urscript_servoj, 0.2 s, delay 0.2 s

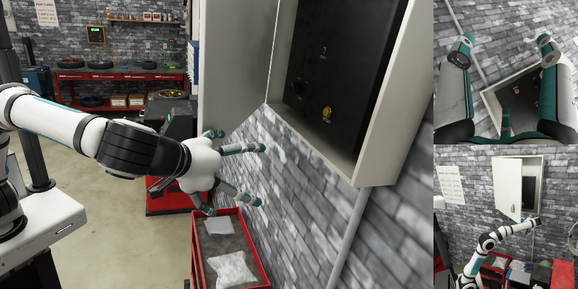R joints -5 24 66 58 77 -86, 685 261 1513, 15 84 -52, 3 52 85, 158, tips 0 -90 147, 86 -28 147, 53 73 147, -53 73 147, -85 -28 147. Torso joints 836. Camera 930 -168 1823, -48 76 -44, 83 56 5
servoj([-0.0812, 0.4276, 1.1471, 1.0128, 1.3488, -1.5054])
rq_move(0)
set_thumb([0.000, -0.090, 0.147])
set_index([0.086, -0.028, 0.147])
set_middle([0.053, 0.073, 0.147])
set_ring([-0.053, 0.073, 0.147])
set_little([-0.085, -0.028, 0.147])
set_torso([0.836])

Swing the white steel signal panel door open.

servoj([-0.1640, 0.1956, 1.3841, 0.9150, 1.3279, -1.6405])
